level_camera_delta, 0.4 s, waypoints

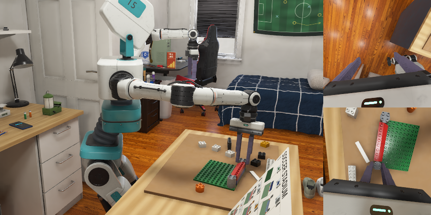R 341 553 1147, -6 99 -13, -89 0 46, 30. L 198 344 1941, 0 100 0, 10 0 -99, 128. Base. Camera 610, 0 28 96, 100 -1 0

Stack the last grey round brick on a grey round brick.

R499500500500500500512 L500499500
